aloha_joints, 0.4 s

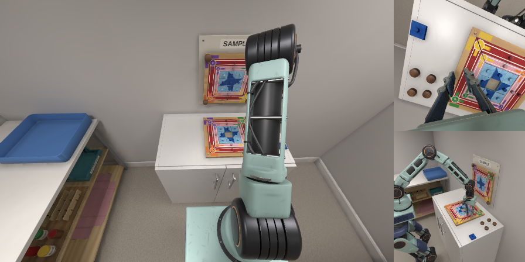R joints 2 47 -30 94 31 47 98, 519 -213 880, 0 0 -100, -60 80 0, 28. Torso joints 378. Base. Camera -4 134 1509, 63 -1 -77, -2 -100 0
[0.041, 0.822, -0.527, 1.644, 0.534, 0.822, 1.702, 0.20, 0.378, 0.000, 0.000, 0.000]

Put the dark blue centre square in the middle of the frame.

[0.264, 0.856, -0.504, 1.577, 0.509, 0.849, 1.446, 0.20, 0.378, 0.000, 0.000, 0.000]
